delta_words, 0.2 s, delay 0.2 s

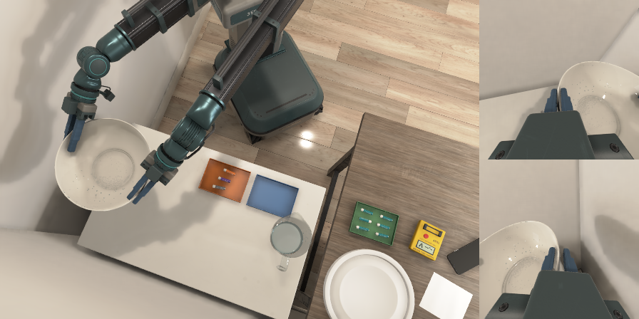R -462 930 283, -41 53 -75, -74 29 61, 16. L -275 931 141, -65 53 -55, -75 -30 60, 7. Camera 1203, 0 97 25, 100 0 0

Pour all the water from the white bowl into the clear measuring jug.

R right 2 down 45 tipnear 1 cw 1 close 16 L right 2 down 45 tipnear 1 ccw 2 close 7
